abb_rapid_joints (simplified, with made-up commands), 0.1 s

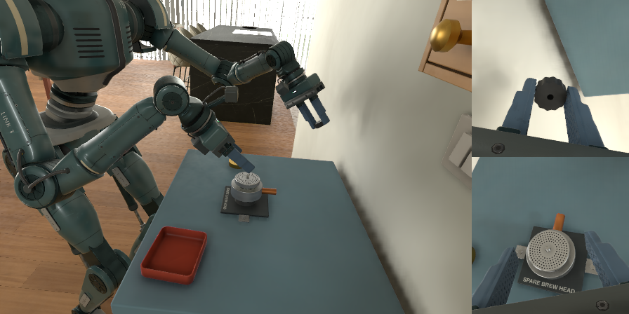R joints 26 11 -25 112 -150 84 -5, 514 -44 129, 53 47 -70, 67 -74 1, 71. L joints 51 30 -40 91 31 -81 103, 636 212 157, 65 -1 -76, -71 38 -60, 31. Torso joints 351. Base. Camera 717 -585 431, -33 82 -46, 91 40 6
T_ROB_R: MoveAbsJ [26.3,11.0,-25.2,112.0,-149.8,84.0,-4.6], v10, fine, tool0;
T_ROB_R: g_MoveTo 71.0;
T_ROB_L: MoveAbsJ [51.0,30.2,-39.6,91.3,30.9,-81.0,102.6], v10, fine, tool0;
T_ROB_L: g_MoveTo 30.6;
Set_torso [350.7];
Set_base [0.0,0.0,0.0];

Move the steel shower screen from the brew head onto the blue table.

T_ROB_R: MoveAbsJ [25.9,10.4,-26.2,110.2,-150.9,82.1,-4.8], v80, fine, tool0;
T_ROB_L: g_MoveTo 25.6;
Set_base [0.0,0.1,0.0];
